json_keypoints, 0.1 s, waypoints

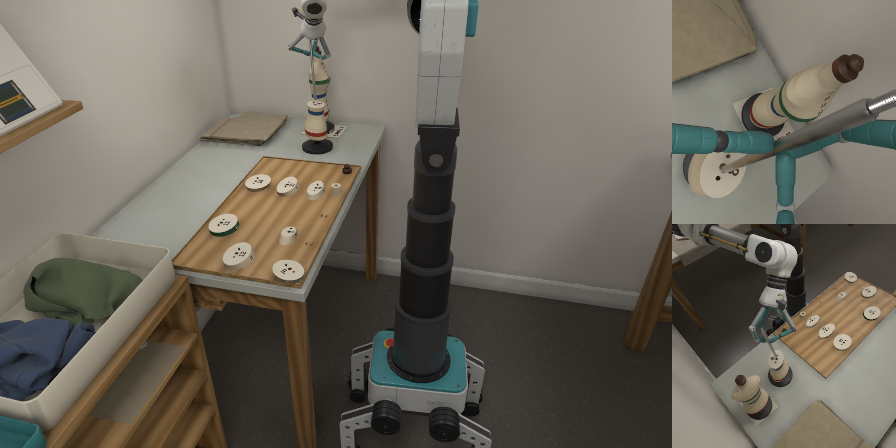R 439 -696 1135, 17 -61 -78, -90 -43 13, 5, tips 0 -14 166, 6 4 166, -3 3 167. Base. Camera 44 1159 1652, 15 -83 -55, -99 -16 -3
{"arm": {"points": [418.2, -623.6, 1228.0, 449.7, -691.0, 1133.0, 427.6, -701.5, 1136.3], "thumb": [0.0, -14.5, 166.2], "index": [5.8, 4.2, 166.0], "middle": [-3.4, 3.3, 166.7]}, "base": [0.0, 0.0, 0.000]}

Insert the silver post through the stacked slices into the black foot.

{"arm": {"points": [418.4, -621.4, 1216.4, 448.1, -690.7, 1122.4, 430.2, -699.2, 1125.2], "thumb": [0.0, -7.9, 163.1], "index": [0.5, 0.8, 162.3], "middle": [1.1, -4.3, 161.7]}, "base": [-0.1, -0.4, 0.000]}
